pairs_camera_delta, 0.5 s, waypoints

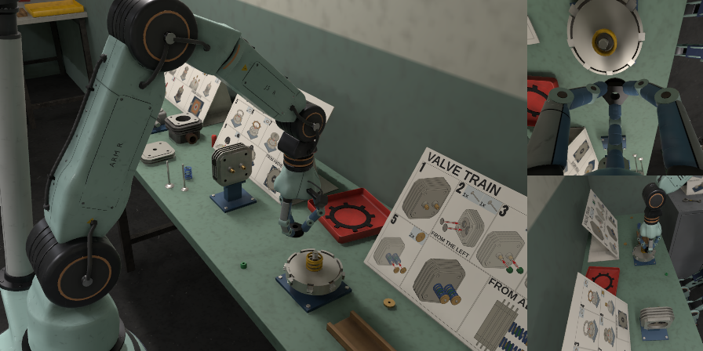R 68 108 1087, -1 86 51, -100 -3 3, 24, tips 0 -20 146, 18 10 146, -18 10 146. Base. Camera 769, 1 -87 -50

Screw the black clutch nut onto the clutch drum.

position x=+41 y=+32 z=-32 rotation rx=-0.5 ry=-5.3 rz=-3.3 grip=-15 thumb thumb_x=+0 thumb_y=+13 thumb_z=-6 index index_x=-16 index_y=-9 index_z=-9 middle middle_x=+17 middle_y=-10 middle_z=-10
